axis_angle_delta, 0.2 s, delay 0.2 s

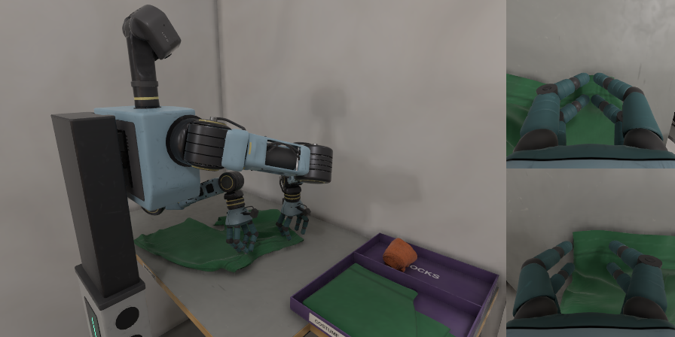R 508 -125 38, 4 0 -100, -98 20 -4, 50, tips 18 -33 131, 19 33 132, -19 33 131, -19 -33 131. L 268 -117 69, -8 -33 -94, -100 -1 9, 4, tips 19 11 130, 19 -9 129, -19 -9 129, -19 8 130. Base. Camera -283 -747 574, 66 70 -27, 72 -69 -3

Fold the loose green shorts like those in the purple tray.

right position: 0.0 0.0 -1.1; rotation: 0.10 0.68 -0.72 2.9; gripper: 4.9; thumb: 0.0 0.0 0.0; index: 0.0 0.0 0.0; middle: 0.0 0.0 0.0; ring: 0.0 0.0 0.0
left position: -2.5 -1.7 -3.0; rotation: -0.61 0.12 -0.79 1.4; gripper: 1.0; thumb: 0.0 0.2 0.1; index: 0.0 -0.4 0.1; middle: 0.0 -0.4 0.1; ring: 0.0 0.4 0.1
base: 0.0 0.0 0.0
